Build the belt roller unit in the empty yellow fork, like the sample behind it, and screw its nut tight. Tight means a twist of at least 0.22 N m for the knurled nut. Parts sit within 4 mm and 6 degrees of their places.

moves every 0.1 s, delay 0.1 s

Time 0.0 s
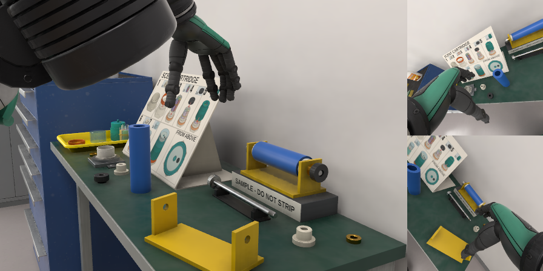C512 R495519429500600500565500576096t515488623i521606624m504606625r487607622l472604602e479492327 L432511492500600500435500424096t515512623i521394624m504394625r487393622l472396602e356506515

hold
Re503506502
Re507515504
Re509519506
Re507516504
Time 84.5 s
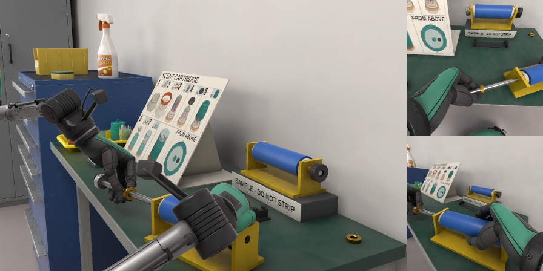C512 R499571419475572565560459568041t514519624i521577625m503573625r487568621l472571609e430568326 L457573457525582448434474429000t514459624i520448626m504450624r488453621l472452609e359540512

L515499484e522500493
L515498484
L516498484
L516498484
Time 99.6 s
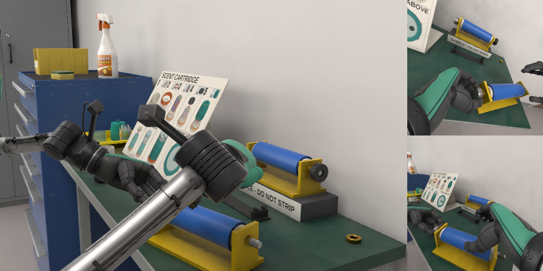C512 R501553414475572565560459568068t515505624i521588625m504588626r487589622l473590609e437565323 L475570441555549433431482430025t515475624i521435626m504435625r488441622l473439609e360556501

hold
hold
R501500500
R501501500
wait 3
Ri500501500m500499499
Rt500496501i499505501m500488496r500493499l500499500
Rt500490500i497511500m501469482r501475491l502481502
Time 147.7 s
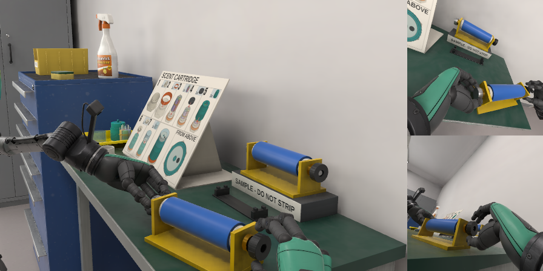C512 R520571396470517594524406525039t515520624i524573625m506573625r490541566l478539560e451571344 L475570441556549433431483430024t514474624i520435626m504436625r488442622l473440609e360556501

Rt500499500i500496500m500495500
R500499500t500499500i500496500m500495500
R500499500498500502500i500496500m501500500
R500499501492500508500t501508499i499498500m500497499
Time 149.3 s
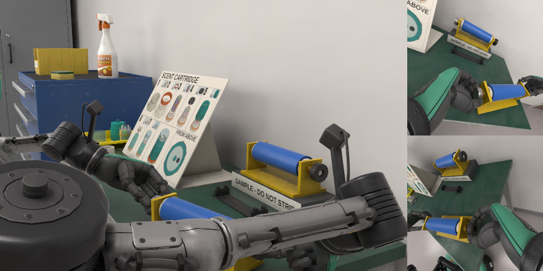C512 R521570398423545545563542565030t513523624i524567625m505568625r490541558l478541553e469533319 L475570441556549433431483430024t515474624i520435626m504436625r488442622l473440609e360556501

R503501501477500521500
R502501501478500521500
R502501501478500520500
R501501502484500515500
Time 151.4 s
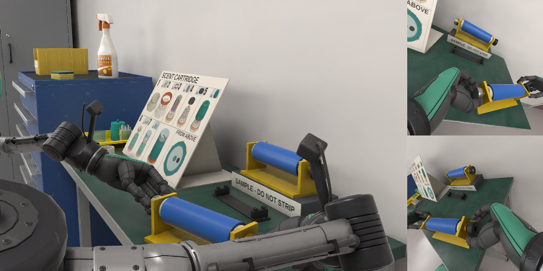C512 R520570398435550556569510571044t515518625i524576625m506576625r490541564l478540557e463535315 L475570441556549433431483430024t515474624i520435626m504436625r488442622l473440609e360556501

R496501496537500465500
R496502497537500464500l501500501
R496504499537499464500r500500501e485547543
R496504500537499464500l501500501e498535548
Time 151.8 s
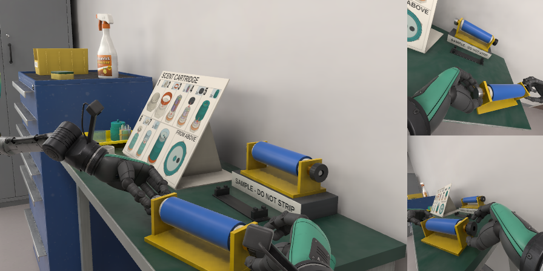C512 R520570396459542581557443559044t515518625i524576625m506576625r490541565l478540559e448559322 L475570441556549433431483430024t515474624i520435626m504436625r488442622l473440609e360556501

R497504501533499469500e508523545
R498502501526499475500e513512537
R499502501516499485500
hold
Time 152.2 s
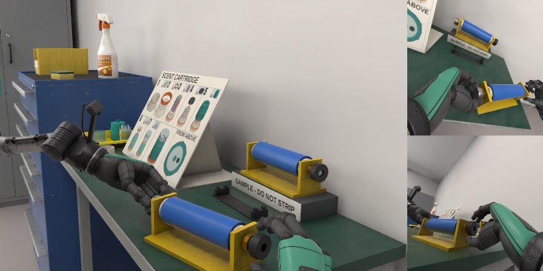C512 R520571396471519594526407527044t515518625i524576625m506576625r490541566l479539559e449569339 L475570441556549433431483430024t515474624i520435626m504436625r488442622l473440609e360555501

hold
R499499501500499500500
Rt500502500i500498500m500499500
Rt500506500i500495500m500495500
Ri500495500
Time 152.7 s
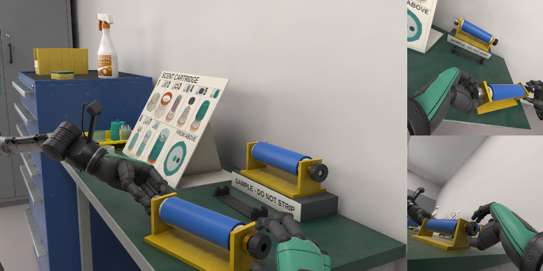C512 R520570397471517594524406524042t515518625i524575625m506576625r490541566l479539559e450570342 L475570441556549433431483430024t515474624i520435626m504436625r488442622l473440609e360555501

R500500500499500501500t500505500i500495500m500495500
Rt500499500i500495500m500495500
Rt500499500i500495500
R500499500499500501500t500505499i499498500m500499500 Lt500472491i500520493
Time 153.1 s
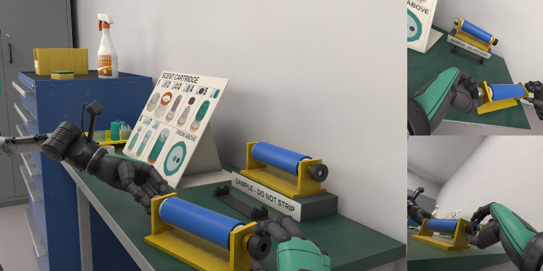C512 R520571397471518594525406525034t515521625i524570626m506571625r490541566l479539559e450570341 L475570441556549433431483430024t515474624i520435626m504436625r488442622l473440609e360555501

R500499500493500506500t501518496i499493498m500494498r500500498l500500499
R501498501486500514500t502528492i498488496m499489496r500500497l500500497
R502497501476500524500t503530490i498485495m499486494
R502496502468500532500t503530490i498484495m499485494r500500497e495475454
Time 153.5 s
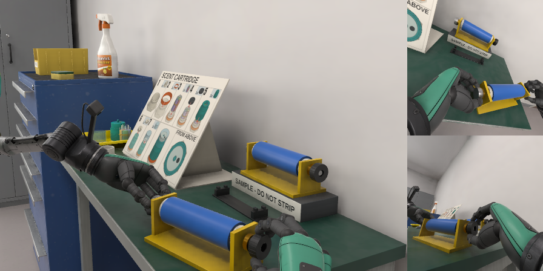C512 R520570397469524592533412534031t515523624i524569625m506570625r490541565l479540558e449569338 L475570441556549433431483430024t515475624i522436626m504436625r488442622l473440609e360555501

R503496503463500536500i498485496m500486495r500500497l501501498e505461449
R504497503461500537500l501501498e518450455
R504498504461501537500r500500497l501501498e529442466
R504499504462501537500l500500498e538437479
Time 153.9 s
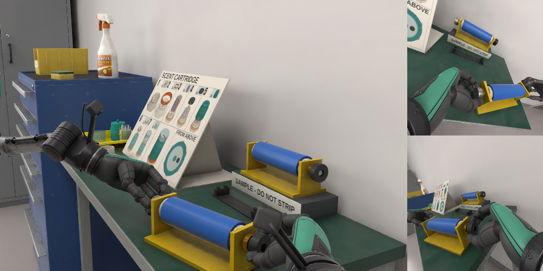C512 R520570397448548571566470569030t515524624i524568625m507569625r490540561l479540555e451555320 L475570441556549433431483430024t514475624i522436626m504436625r488442622l473440609e360556501

R503500503467501532500r500501497l500500498e538443492 Lt502472490i498518493
R503500503474500525500
R502500503479500520500r500501498l500501498
R502501502481500518500
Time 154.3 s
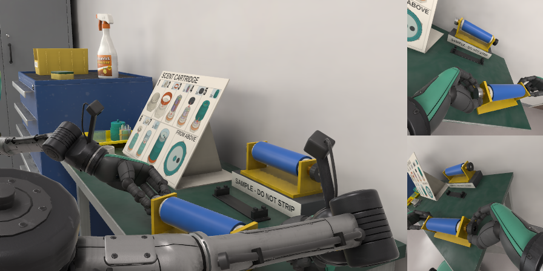C512 R521570398428548550566529569030t514524624i524568625m507569625r490541558l479541553e465533315 L475570441556549433431483430024t515475624i522436626m504436625r488442622l473440609e360556501

R502501501481500518500t504530490r500501498
R502501501480500518500
R502502501480500519500
R502502501480500519500
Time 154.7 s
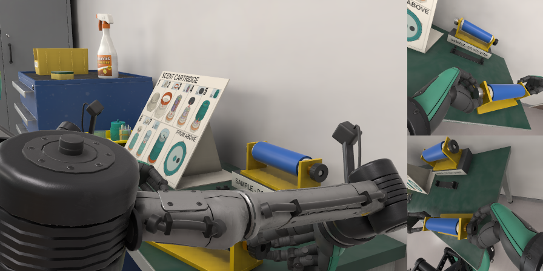C512 R521570398416539538555562556030t515524624i524568625m507569625r490542556l478541551e474527322 L475570441556549433431483430024t515474624i522436626m504436625r488442622l473440609e360556501

R501502501480500519500
R501502502480500519500
R501501501486499513500
hold
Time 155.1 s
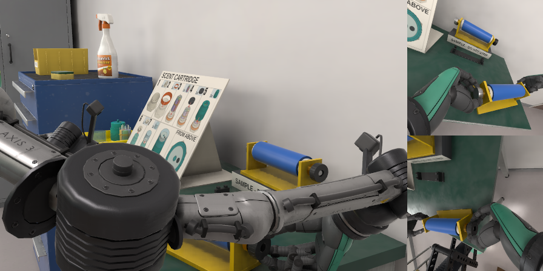C512 R521570398408524530535587535030t515524624i524568625m507569625r490542556l478541551e480533335 L475570441556549433431483430024t515474624i522436626m504436625r488442622l473440609e360556501

hold
hold
R500499500502500498500t502517496i499492498m499492497
R500499500505500495500t500502500i500499500m500499500
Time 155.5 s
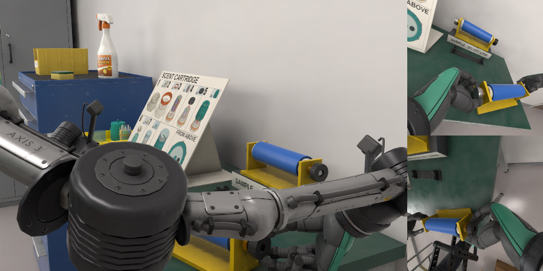C512 R521570398407524529533588533030t515524624i524568625m507569625r490542556l478541551e482534339 L475570441556549433431483430024t515474624i522436626m504436625r488442622l473440609e360556501

R499498499511500489500t500499500i500501500m500501500
R499497498518500483500t500499500i500502500m501502500
R498497498519500481500t500499500i500502500m500502500e485483465
R498498498518500483500t499498500i500502500m500503500
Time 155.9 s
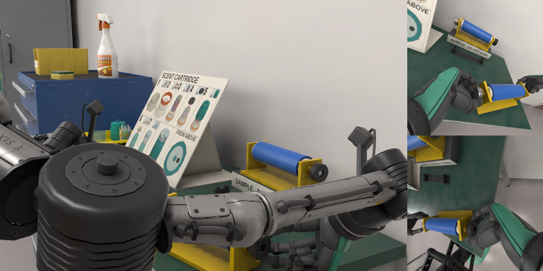C512 R521570398412534534547574548035t515521625i524570626m507571625r490542556l478541551e478532331 L475570441556549433431483430024t514475624i522436626m504436625r488442622l473440609e360556501

R499498499516500484500t500495500i500506500m500506500r500499502l500499502
R499498499516500485500t500496500i499506500m500505500r500498506l500499503
R498498499515500485500t500498500i499504500m500502500l500499503
R498499500514500487500l501499505
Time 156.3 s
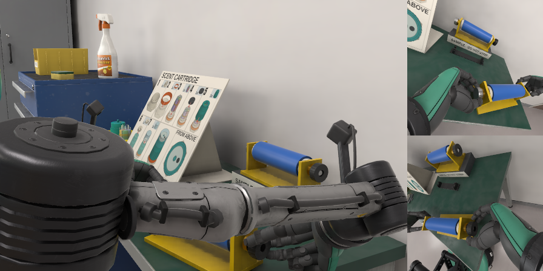C512 R521570398421544542560549563044t515517625i524576626m507577625r490540560l478540553e473524320 L475570441556549433431483430024t514475624i522436626m504436625r488442622l473440609e360556501

R499499500512500488500i500499500r500500502 Lt503472490i498519493m500508497
R499500499512500489500r500500502l501499504e483523490
R499500497512501489500r500500502l500500502
R498499498512501490500r500500502l500500502
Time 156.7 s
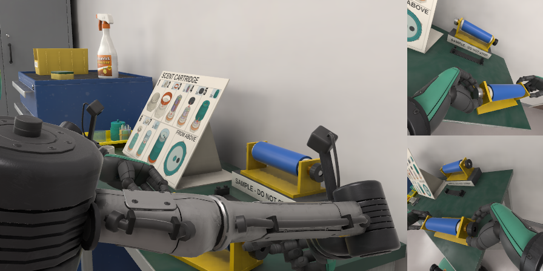C512 R521570398429549550567526569044t515517625i524576626m507576625r490540563l479539558e469523315 L475570441556549433431483430024t515475624i521436626m503436625r488442622l473440609e360556501

R498500498511500489500r500500502l500500501
R498500498518499482500
R497500497528499473500
R496501496536500466500e463563516
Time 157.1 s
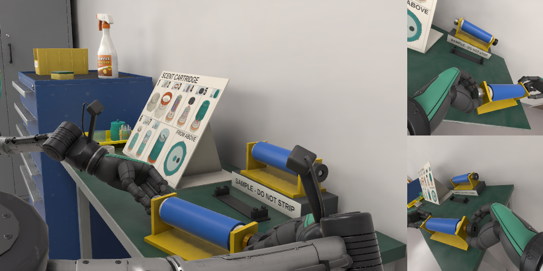C512 R520570397439551561569496572044t515517625i524576626m507576625r490540566l479539559e461536313 L475570441556549433431483430024t515474624i521436626m503436625r488442622l473440609e360555501

R496502497538500464500e469561529
R496503497538500463500e480554540
R496504498538499464500e493544548
R497503499533499468500e503533551
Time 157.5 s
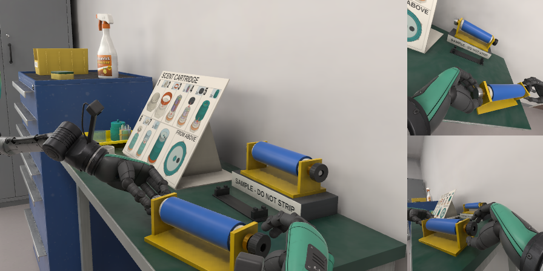C512 R520570396463537585550430552044t515517625i524576626m507576625r490540566l479539559e448560323 L475570441556549433431483430024t515474624i521435626m503436625r488442622l473440609e360556501

R498503501527499474500
R499502502517499484500
hold
R499499500
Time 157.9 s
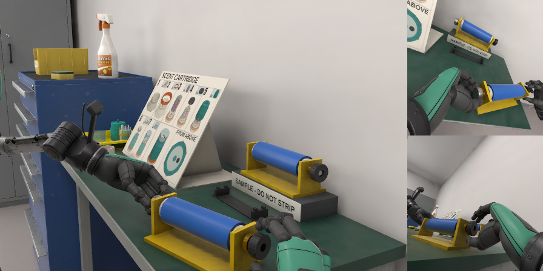C512 R520571397471517594524406525044t515517625i524576626m507576625r490540566l479539559e450569340 L475570441556549433431483430024t515474624i521436626m503436625r488442622l473440609e360556501

hold
R500499500500500500500t500502500i500498500m500498500
Rt500506500i500494500m500495500
Rm500495500
Rt500506500i500494500m500495500
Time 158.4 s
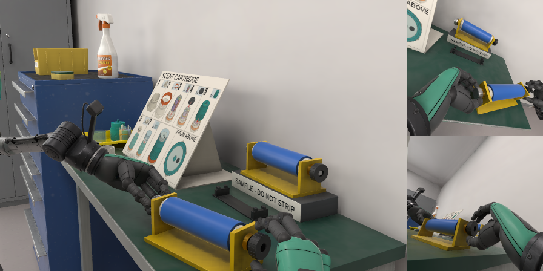C512 R520570397471517594524406525040t515519625i524574626m507574625r490540566l479539559e451569340 L475570441556549433431483430024t515474624i521436626m503436625r488442622l473440609e360556501

R500499500499500501500t500500499i500494500m500495500
Ri500499500m500495500
R500500500499500501500t501505499i500498499m500499499
R500500500494500506500t502519497i499493498m499495498r500500499l500500499
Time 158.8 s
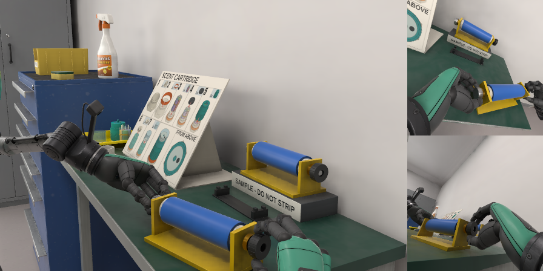C512 R520570397471518594525406525034t514520625i524569626m507569626r490540566l479539559e451569340 L475570441556549433431483430024t515474624i521435626m503436625r488442622l473440609e360556501

R500499500487500513500t503529492i499487496m499490495r500500497l500500497
R501496500477500522500t503532490i498484496m499486495l501500497
R502495501468500531500r500500497
R503495502463500536500i497484495m500485495r500500497l501501498
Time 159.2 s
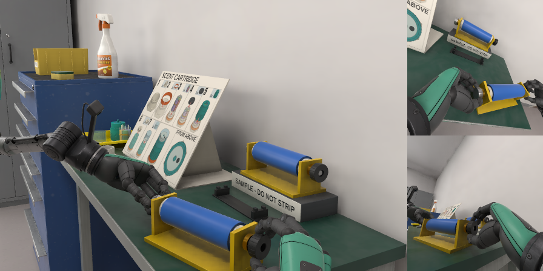C512 R520571397466529590539418541031t514524624i524569625m506569625r490540563l479539557e448567333 L475570441556549433431483430024t515474624i521435626m503436625r488442622l473440609e360556501

R503496503462501537500m500486495l500500498
R504497504461501537500r500500497l500500498e528441465 Lt501472491i500520493
R504498504461501537500r500500497l500500498e539434477
R504499503467501532500e539440491
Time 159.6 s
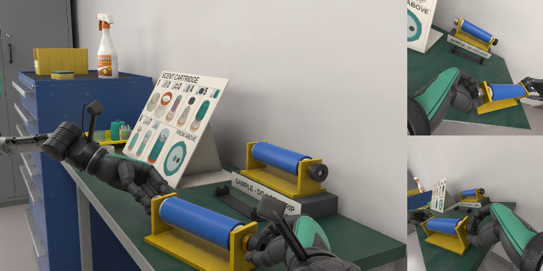C512 R520570397446549568567477570030t514523625i523568625m507568625r491540560l479540555e453550317 L475570441556549433431483430024t515474624i521435626m503436625r488442622l473440609e360555501

R503500503475501524500t505531489r499501498l500501498
R502500503480500519500
R501500502482500518500
R502500501482500517500r500501499l500501499
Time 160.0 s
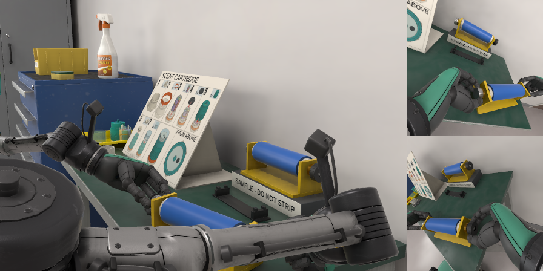C512 R520570398427547549566530568030t514523624i523568625m507568625r490540558l479540552e467529316 L475570441556549433431483430024t515474624i522436626m503436625r488442622l473440609e360555501

R502500501482500517500
R502500501482500517500
R502501501481500518500r500501499l500501499
R502501502481500518500
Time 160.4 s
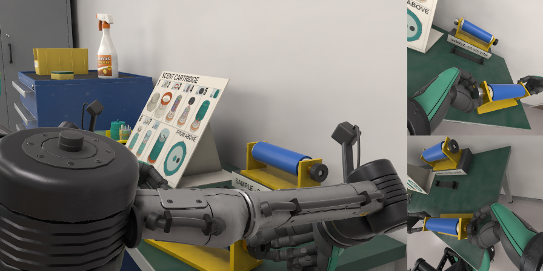C512 R521570398416539539555562557030t514524624i523568625m507569625r490541557l478541552e474528323 L475570441556549433431483430024t515474624i522436626m503436625r488442622l473440609e360555501

R502502502480499519500
R502501501482499517500
R501500501489499510500
hold
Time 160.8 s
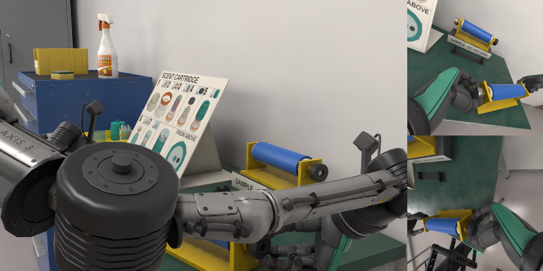C512 R521570398408525530535586536030t515524624i523568625m507569625r490542556l478542551e481533337 L475570441556549433431483430024t515474624i522436626m503436625r488442622l473440609e360555501

hold
R500499500502500498500t504527492i499486497m499486495r500501500
R500499500505500496500t502513497i499494499m499494498
R500498499511500489500t500499500i499500500m501500500r500499500
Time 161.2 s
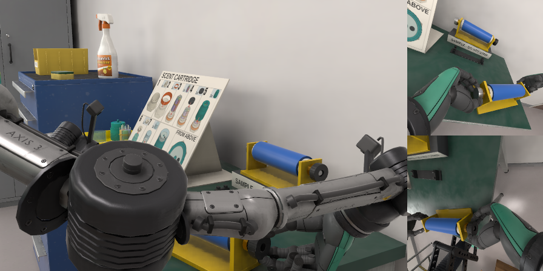C512 R521570398407524529534588534030t514524624i524569625m507569626r490542556l478542551e481534338 L475570441556549433431483430024t515474624i522436626m503436625r488442622l473440609e360555501

R499497498518500483500i499501500m500501500r500499500
R499497498519500481500t500499500i500502500m501502500e485483465
R499498498518500482500t500499500i500502500m500502500
R499498499517500484500t500497500i500503500m500504500
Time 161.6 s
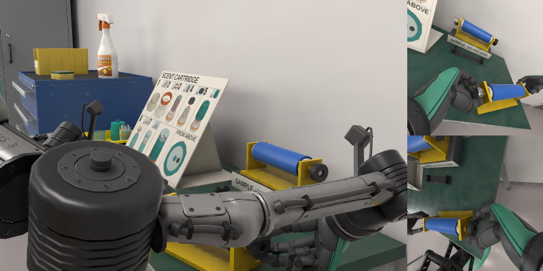C512 R521570398413535535549571550035t514521624i523571626m507571626r490542556l478542551e477530328 L475570441556549433431483430024t514475624i523436626m503436625r488442622l473440609e360555501

R498498498517500485500t500495500i500505500m500505500r500499502l500498503
R498498498515500486500t500496500i501503500r500499506l501497505 Lt503471490m501507498
R498499499512500488500t500498500m500501500l500499503
R499500501510500490500l501498503
